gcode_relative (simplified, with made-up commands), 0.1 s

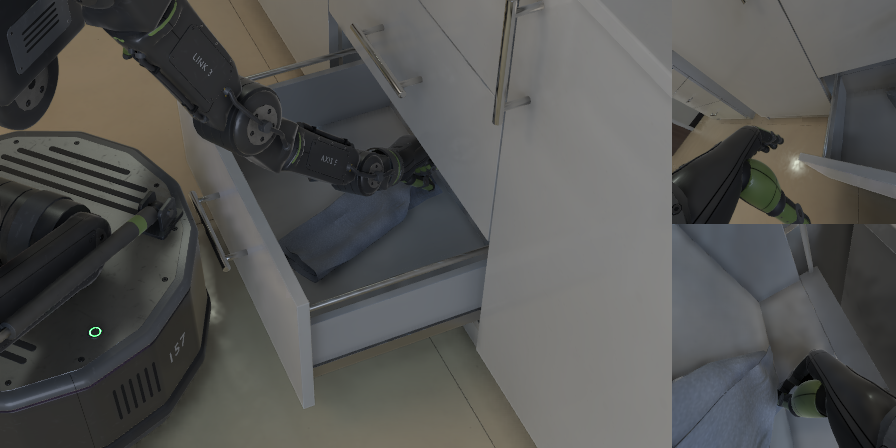R 478 -447 119, 29 -41 -86, 96 8 29, 0, tips 11 43 125, 18 50 125, 6 45 63, -11 43 56, -22 42 51. L 358 -34 394, 0 0 -100, -100 0 0, 96, tips 15 12 123, 21 -106 124, 4 -106 125, -13 -107 122, -28 -104 102. Camera -762 -859 1420, 62 29 -73, 41 -91 -2

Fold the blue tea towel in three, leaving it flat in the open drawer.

T1 M100 (thumb) -0.4 -11.4 3.5
T1 M100 (index) -1.9 12.4 4.3
T1 M100 (middle) 0.0 -0.5 3.0
T1 M100 (ring) 0.6 -1.6 1.7
T1 M100 (little) 0.6 -2.0 2.0
